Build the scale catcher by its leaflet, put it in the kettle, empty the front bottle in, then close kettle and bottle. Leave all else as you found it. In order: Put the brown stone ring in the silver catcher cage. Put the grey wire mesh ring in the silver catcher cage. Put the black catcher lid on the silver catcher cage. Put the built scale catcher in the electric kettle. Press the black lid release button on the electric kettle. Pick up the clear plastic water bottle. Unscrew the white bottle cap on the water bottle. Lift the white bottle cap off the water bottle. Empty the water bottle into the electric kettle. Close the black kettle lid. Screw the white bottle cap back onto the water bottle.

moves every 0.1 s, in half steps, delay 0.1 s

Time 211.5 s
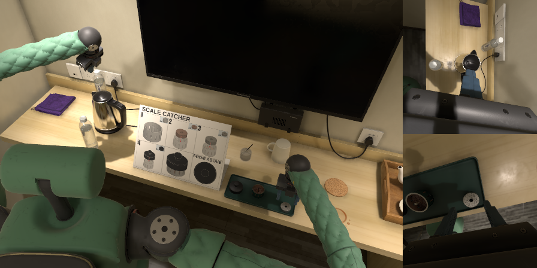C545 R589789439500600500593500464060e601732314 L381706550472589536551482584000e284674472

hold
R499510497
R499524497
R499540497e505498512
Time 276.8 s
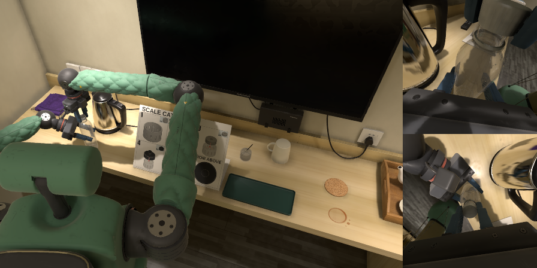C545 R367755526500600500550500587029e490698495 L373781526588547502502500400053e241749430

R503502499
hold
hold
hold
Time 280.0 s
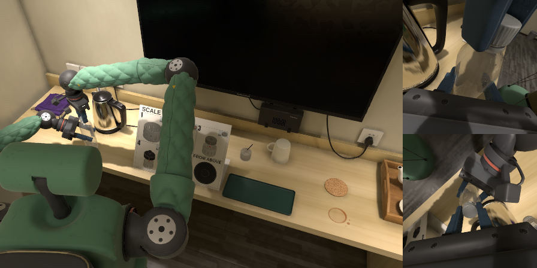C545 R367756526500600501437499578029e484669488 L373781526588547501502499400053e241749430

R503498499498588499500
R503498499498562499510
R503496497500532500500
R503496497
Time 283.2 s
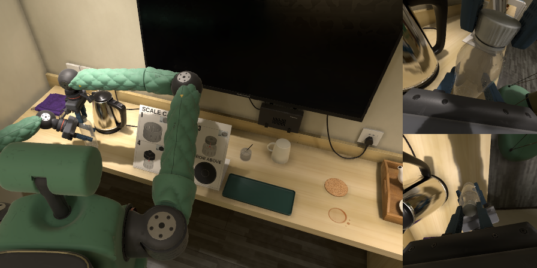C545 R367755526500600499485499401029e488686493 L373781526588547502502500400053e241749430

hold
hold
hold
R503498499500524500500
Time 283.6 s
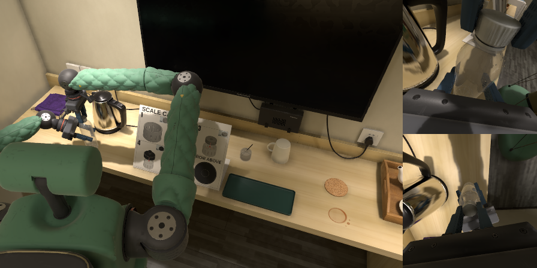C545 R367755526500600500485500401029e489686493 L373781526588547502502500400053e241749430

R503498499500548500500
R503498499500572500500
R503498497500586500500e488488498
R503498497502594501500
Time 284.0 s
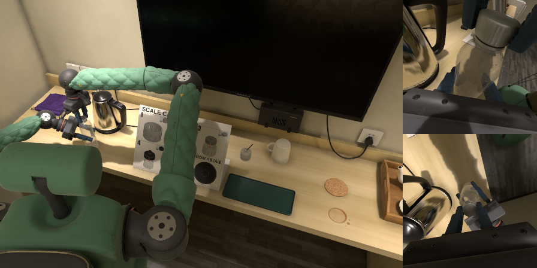C545 R367755526500600499449499414029e488685492 L373781526588547502502500400053e241749430

R501498496501594498500
R501498498501596498500
R503498499500596500500
R503498499500596500500e482482497
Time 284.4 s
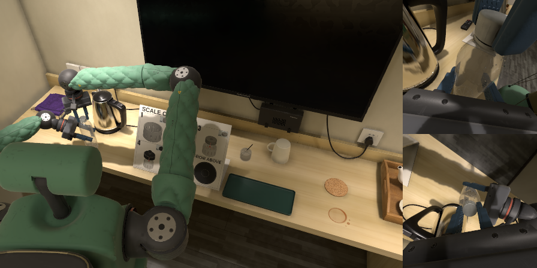C545 R367755526499600500406500465029e487680491 L373781526588547502502500400053e241749430

R503498497501592498500
R503498497501580498500
R503498497501566498500
R503498497498552499500
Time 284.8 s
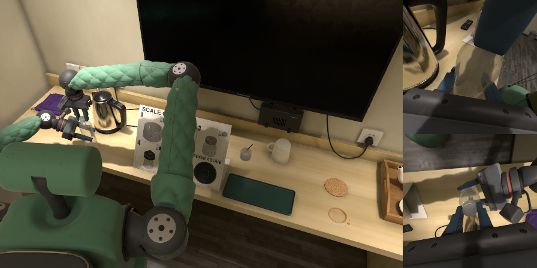C545 R367755526499600500403499524029e486674490 L373781526588547502502500400053e241749430

R503498497498544499500
R503498497499540497500
R503498497501540498500
R501498496501540498500
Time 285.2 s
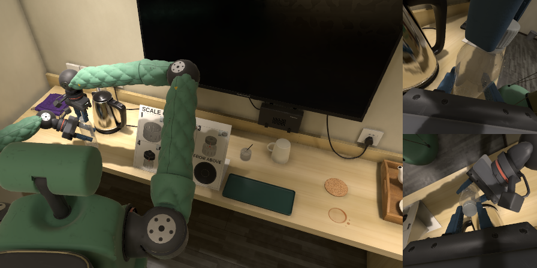C545 R367756526499600501415499553029e486671489 L373781526588547501501500400053e241749430

R503498497498538499500
R503498499498532499500
R503498499500494500500 L501496498500500500500
hold
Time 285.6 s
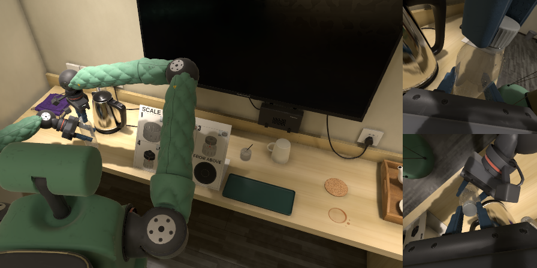C545 R367756526499600501428498569029e485669488 L373781526589546500500500400053e242750431

hold
hold
hold
L501496498500500500500
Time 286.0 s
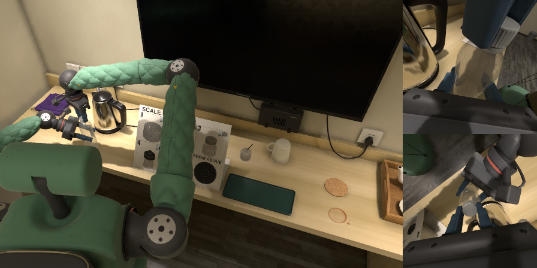C545 R367756526499600501424498565029e485670488 L373781526589546502502500400053e241749430

hold
hold
hold
R503496497501498498531 L503496499500502500535
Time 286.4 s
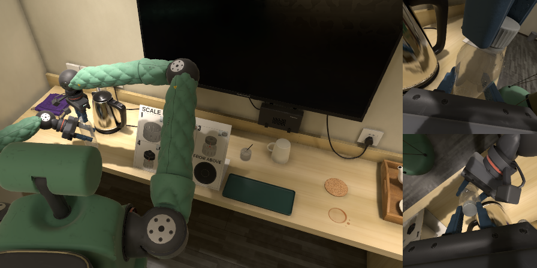C545 R367756526499600501424498564029e485670488 L373781526589546502503500400053e241749430

hold
hold
R501498496500498500500
hold
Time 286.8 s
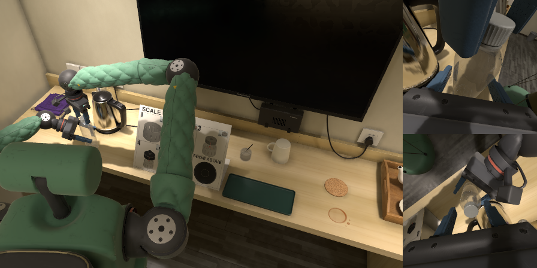C545 R367756526499600501423499564060e485670488 L373781526589546502502499400087e241749430

hold
R503496499
hold
R503494499 L499496496
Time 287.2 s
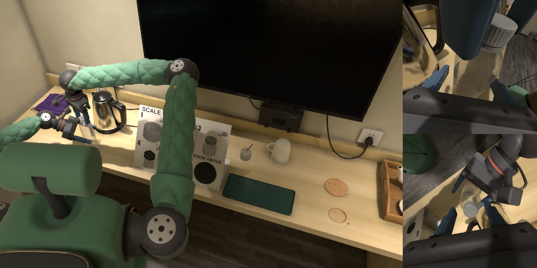C545 R367756526499600501423499564060e485670488 L373781526589546501502499400088e241749430

R501478498 L489490496502502501500
R501458496500500500528 L473482498
R498430487 L451470497
R495408477 L433458494
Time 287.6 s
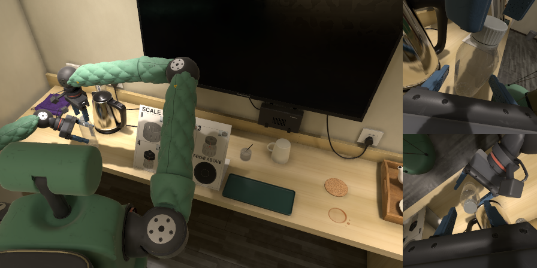C545 R367750526499600501423499564071e485668488 L369779526589547501501500400088e240749429

R490400465 L422450488e473472464
R488406458 L424446482e474470462
R491426462 L426444477e473468458
R494446473 L433444473500502500500e475470459
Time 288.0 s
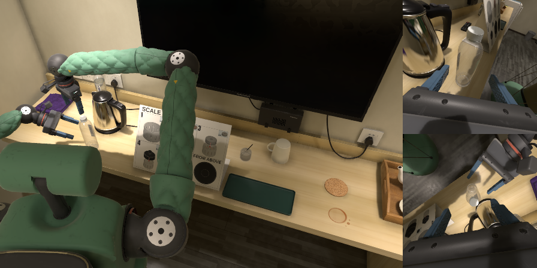C545 R364731519499600501423498564088e486659484 L353769523589547501501500400088e234742420

R498472487 L450456478
L469470486
L486484491
hold
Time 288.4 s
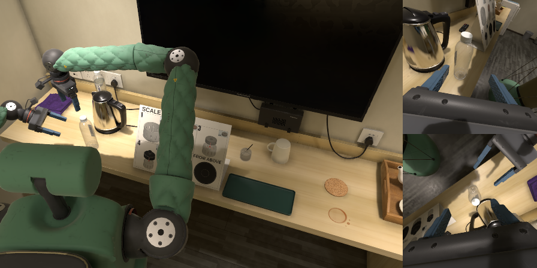C545 R364727516499600501423499564088e486655482 L344762520589547501501500400088e229736412

hold
hold
hold
hold
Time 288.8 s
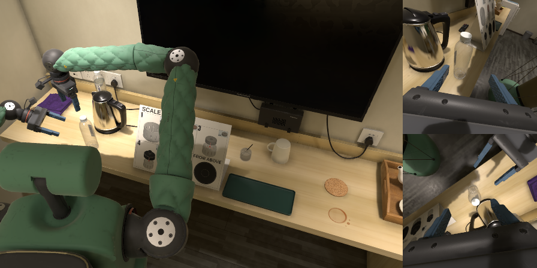C545 R363727516499600501423499564088e486655482 L343761519589546500500500400088e229736411

hold
hold
hold
hold
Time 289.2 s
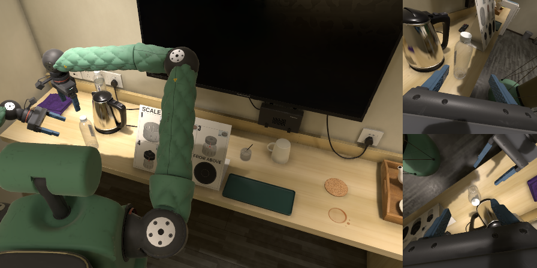C545 R363727516499600501423499564088e486655482 L343761519589546500500500400088e229736411

hold
hold
hold
hold
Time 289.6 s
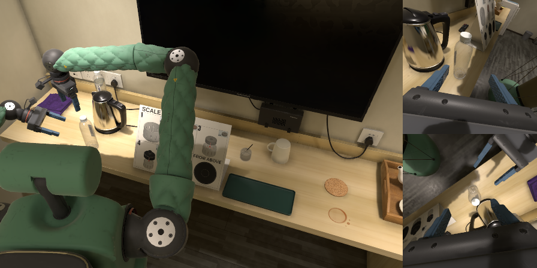C545 R363727516499600501423499564088e486655482 L343761519589546500500500400088e229736411

hold
hold
hold
hold
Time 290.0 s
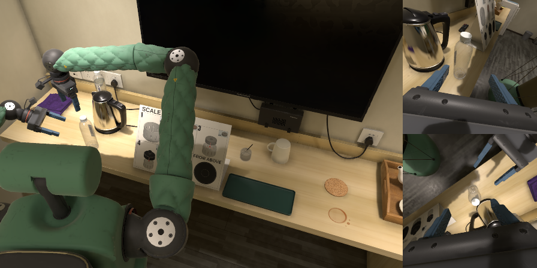C545 R363727516499600501423499564088e486655482 L343761519589546500500500400088e229736411

done
